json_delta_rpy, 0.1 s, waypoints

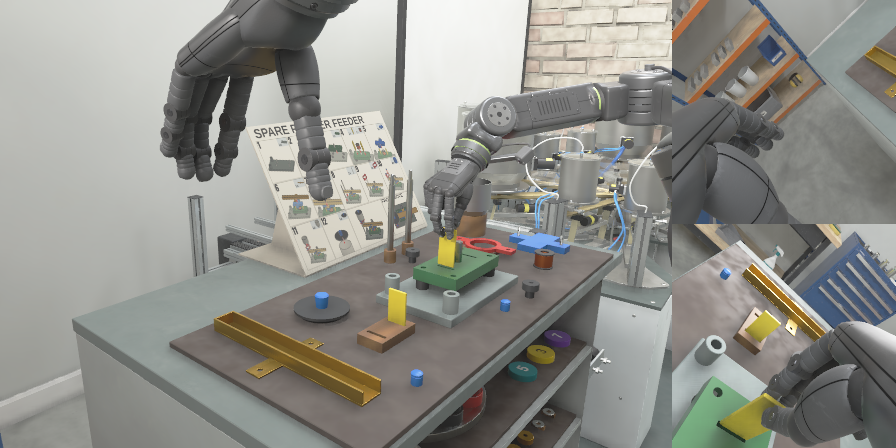R 472 -81 124, 3 10 -99, 7 99 10, 0, tips 12 32 104, 20 44 106, 5 45 105, -8 35 47, -18 34 43. L 299 454 324, 0 0 -100, -100 0 0, 81, tips 13 10 103, 18 -89 104, 3 -90 105, -11 -90 102, -24 -88 86. Base. Camera 29 688 397, 64 -71 -29, -75 -67 0

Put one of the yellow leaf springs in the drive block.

{"right": {"position": {"x": 0.3, "y": -0.6, "z": -12.1}, "rotation": {"roll": 0.0, "pitch": 0.0, "yaw": -0.1}, "thumb": {"thumb_x": 1.9, "thumb_y": 12.9, "thumb_z": -4.9}, "index": {"index_x": -2.0, "index_y": -7.2, "index_z": -2.8}, "middle": {"middle_x": -1.0, "middle_y": -4.6, "middle_z": -3.1}, "ring": {"ring_x": -0.1, "ring_y": 0.2, "ring_z": -0.1}, "little": {"little_x": 0.8, "little_y": -1.0, "little_z": 0.7}}, "left": {"position": {"x": 0.5, "y": 0.5, "z": -0.3}}, "base": {"forward": 0.0, "left": 0.6, "turn_left": 0.0}}
